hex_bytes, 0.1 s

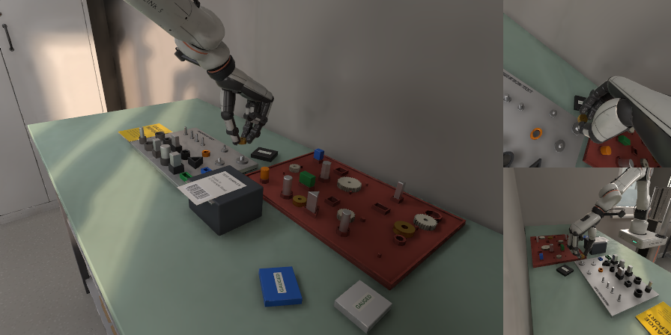R -14 310 773, 0 100 -2, 77 1 64, 15, tips 21 47 176, 34 84 177, 9 82 177, -14 61 80, -31 59 72. Base. Camera 394, 2 46 89, 100 -3 0

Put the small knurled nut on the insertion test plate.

8967F57F980380173DFF9800800800800800800800800800800800800800800800800800800
